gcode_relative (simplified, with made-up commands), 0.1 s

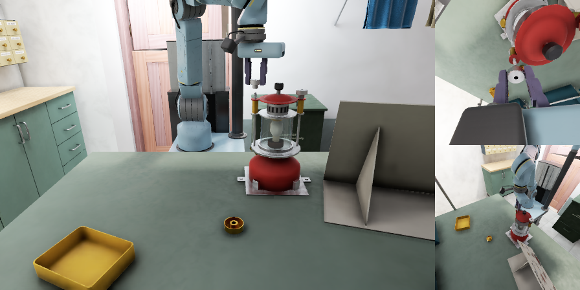R 474 215 284, 1 0 -100, 38 93 1, 26. Base. Camera 1184 180 405, -92 -7 -39, -6 100 -3

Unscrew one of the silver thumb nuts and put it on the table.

G91 G1 X5.5 Y-6.3 Z2.6 A0.0 B0.0 C-3.3 S16.4
